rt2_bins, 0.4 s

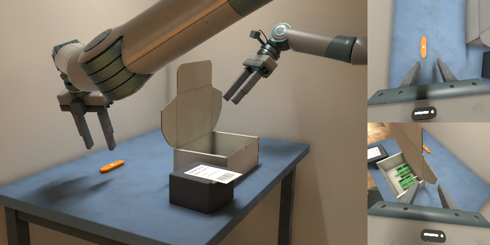R 752 32 185, 8 67 -74, 99 -14 -2, 62. L 685 477 99, 25 -30 -92, -70 -72 5, 57. Base. Camera -422 738 412, 89 -41 -22, -42 -91 0

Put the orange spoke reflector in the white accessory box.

0 130 129 132 132 125 135 131 157 114 115 123 117 106 141 128 128 128
